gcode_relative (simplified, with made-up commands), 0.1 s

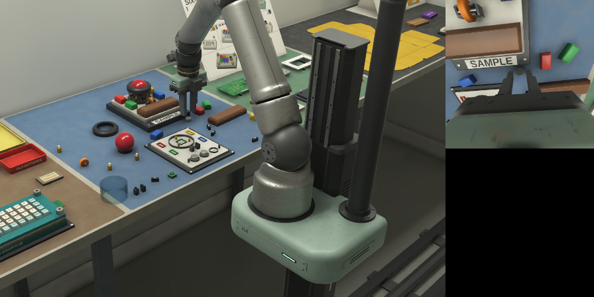R -98 -496 39, 1 0 -100, -100 1 -1, 28. Base. Camera 1028 763 883, -62 -61 -50, -71 70 3

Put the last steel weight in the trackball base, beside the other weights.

G91 G1 X1.1 Y0.1 Z-4.2 A-0.2 B0.4 C0.6 S32.1
